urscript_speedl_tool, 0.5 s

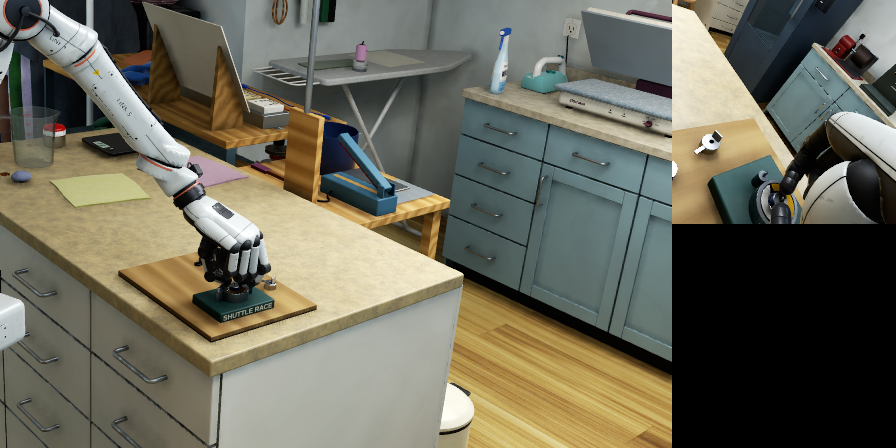R -122 809 1673, 7 100 -4, 96 -8 -28, 3, tips 25 48 155, 26 82 157, 9 63 94, -15 59 84, -31 58 76. Base. Camera 862, 3 36 93, 100 -10 0

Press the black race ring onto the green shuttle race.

speedl(in_tool([0.000, 0.000, 0.000, 0.00, 0.00, 0.00]), a=5)
rq_move(229)
set_thumb([0.000, -0.012, 0.000])
set_index([-0.002, 0.016, 0.000])
set_middle([0.000, -0.002, 0.012])
set_ring([0.001, -0.003, 0.007])
set_little([-0.002, -0.002, 0.003])
set_base([0.000, 0.000, 0.000])
